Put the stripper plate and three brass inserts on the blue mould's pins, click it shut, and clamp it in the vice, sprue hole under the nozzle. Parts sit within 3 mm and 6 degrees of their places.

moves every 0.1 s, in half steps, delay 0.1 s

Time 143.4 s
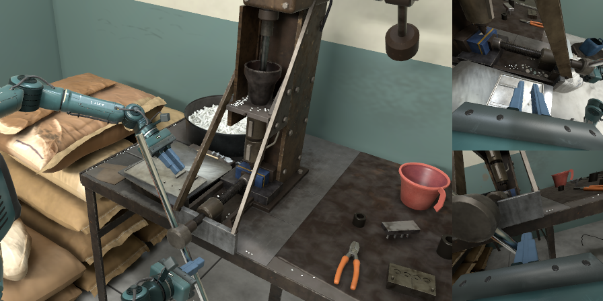C530 R494704460562514577578500438000e461669348 L476676525569559458448501415016e370620526

R404498567e463518563
R410462565
R425432557
R442408544
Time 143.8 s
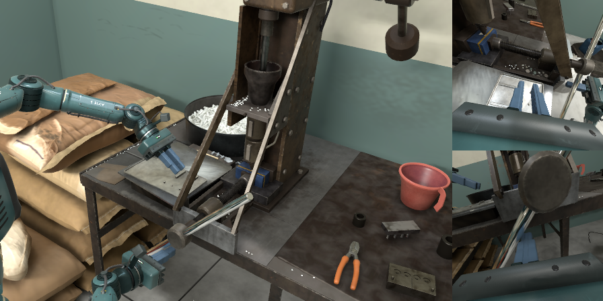C530 R475704473562514577578500437000e452674361 L476676525570558458448501415016e370620526

R459392532
R470382524
R476376521e521476529
R492376510e531470526
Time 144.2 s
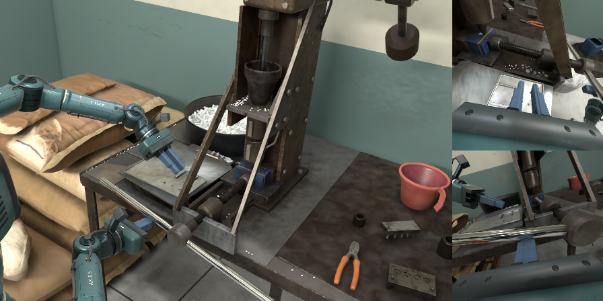C530 R464683481562514577578501437000e452672367 L476676525569558458448500415016e370620526

R509384495
R529386482500500500500
R547394471
R563406459
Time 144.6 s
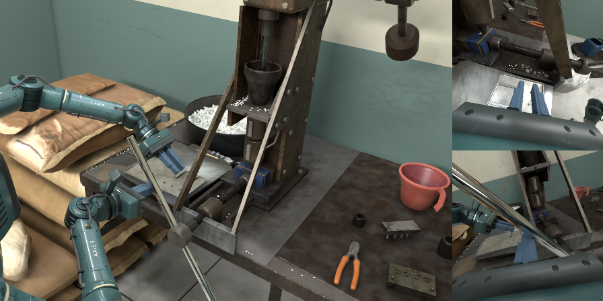C530 R466657480562514577578501438000e460666370 L476676525570558458448500415016e370620526

R576420453
R585436445
R592450441
R597468440
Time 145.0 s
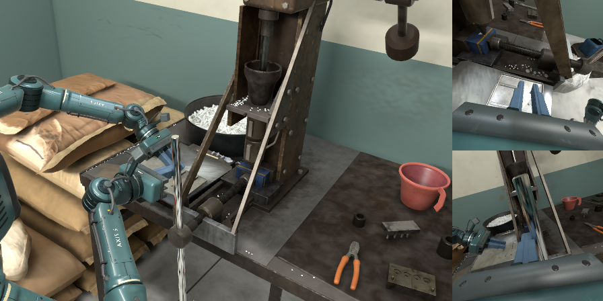C530 R481638470562514577578500438000e471657361 L476676525570558458448501415016e370620526

R598484436
R595498436500500500500
R588510442
R569524454
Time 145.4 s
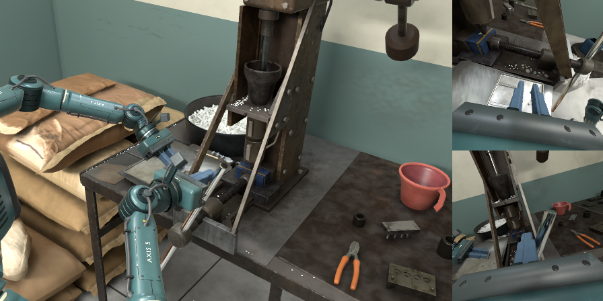C530 R503634456561514578578501438000e478649342 L476676525570558458448501415016e370620526

R553532463
R546538470
R546542470
R546546470
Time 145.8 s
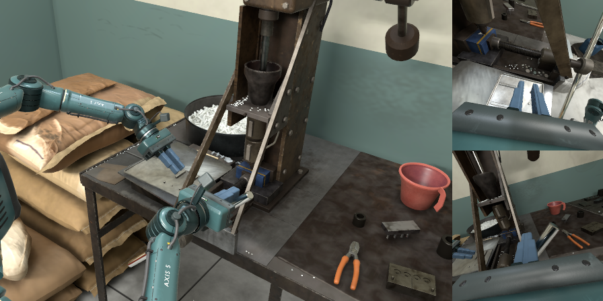C530 R515639448561514578579501439000e477647332 L476676525570558458448501415016e370620526

R546552470
R548558467
R550566466
R550574466
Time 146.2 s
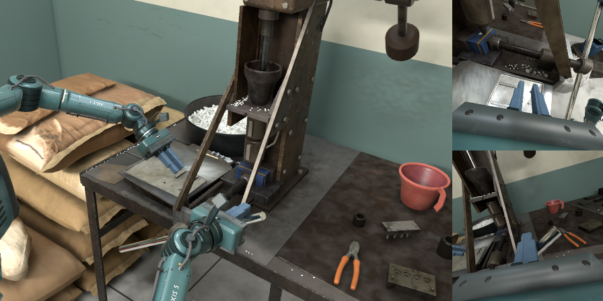C530 R521647444559512580580501440000e475649327 L475676525570558458448501414016e370620526

R553582466
R551584467
R548582467
R546574470
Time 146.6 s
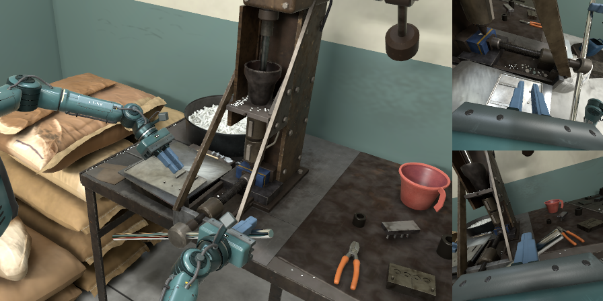C530 R525653442558509581581501442000e472652325 L475675525570558458448501415016e370620526

hold
hold
R534550478490512507540 L507504499500500503540
R525532483490512507540e501500499 L507504499501500501540
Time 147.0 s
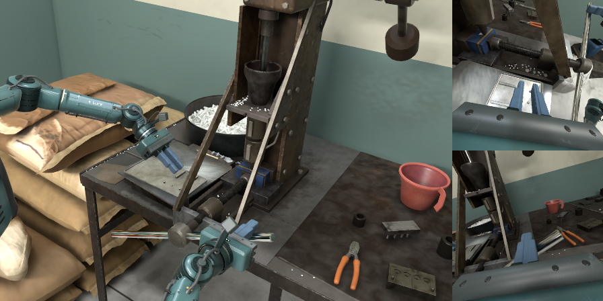C530 R525655441557509581582500442000e471653325 L475675525570558458448501415016e370621526

R516510488491512508540 L507502499500500500540
R511488488494512505540 L504500499500500500540
R499470484496508501540 L503498497500500500540
R472464490497502500540 L501498499500500500540
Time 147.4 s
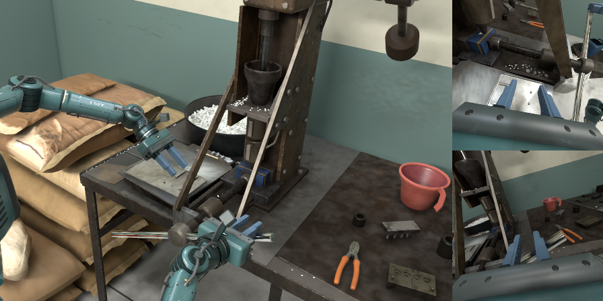C530 R525653441561513578579501439030e473652326 L476676525570558458448501415048e370621526

R455460492500500500540 L499500501500500500540
R451464485500500500540 L499502501500500500540
R446468470500500500540 L500502500500500500535
R443472460500500500540
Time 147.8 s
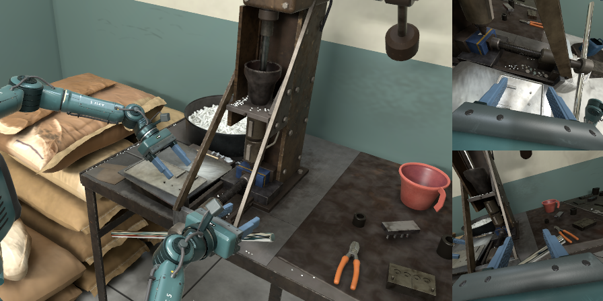C530 R517645438561514578578500438066e474648322 L476676525570558458448501415084e370621526

R451478461500500500535
R465484470 L500500500
R481492485
hold
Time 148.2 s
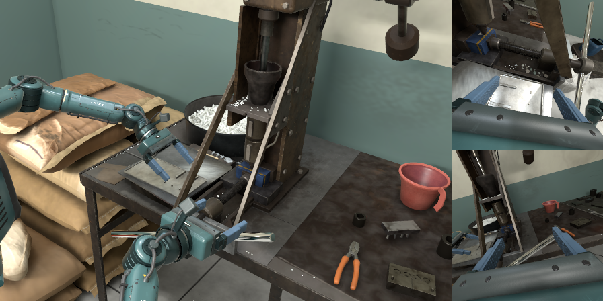C530 R506640430561514578578500438102e472645313 L476676525570558458448501415110e370621526

hold
hold
hold
hold
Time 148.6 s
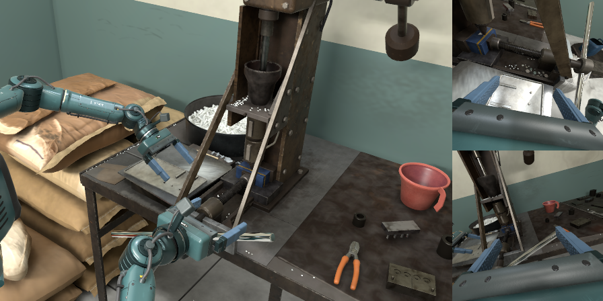C530 R506639429561514578578500438110e471645313 L476676525570558458448501415110e370621526

hold
hold
hold
hold
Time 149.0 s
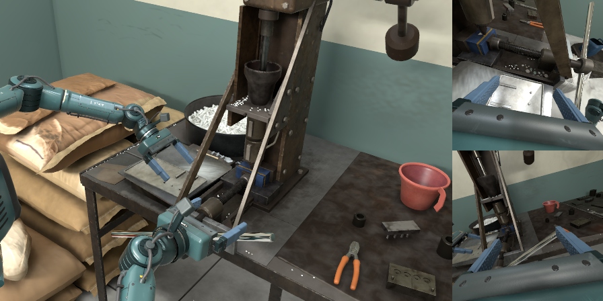C530 R506639429561514578578500438110e471645313 L476676525570558458448501415110e370621526

done
